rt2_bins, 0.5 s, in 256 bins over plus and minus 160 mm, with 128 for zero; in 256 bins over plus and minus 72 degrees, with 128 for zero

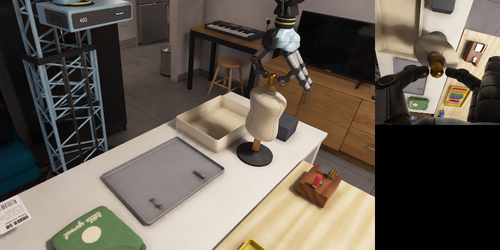R 937 137 345, 1 0 -100, 100 -6 1, 33, tips 0 -30 158, 30 117 164, 0 27 160, -30 124 157. Camera 1141 -762 717, -43 71 -55, 84 54 4

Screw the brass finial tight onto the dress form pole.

0 127 129 128 128 128 212 200 128 128 128 128 128 128 128 128 128 128 128 128
